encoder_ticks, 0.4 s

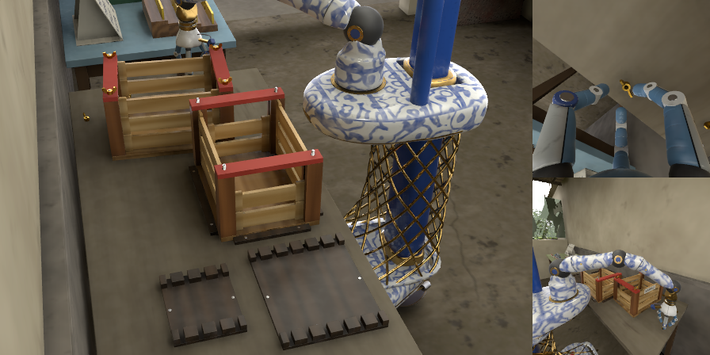R joints 46 71 -8 50 8 60 -67, 471 -474 833, -1 0 -100, 97 25 -1, 40, tips 0 -28 147, 24 14 147, -24 14 147. Torso joints 579. Base. Camera 805 1665 1953, -22 -77 -59, -96 27 0
2568,2855,1961,2612,2138,2730,1288,40,0,-28,147,24,14,147,-24,14,147,579,0,0,2048

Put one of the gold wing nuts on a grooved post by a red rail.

2568,2867,1965,2603,2137,2725,1279,40,0,-28,147,24,14,147,-24,14,147,579,0,0,2048
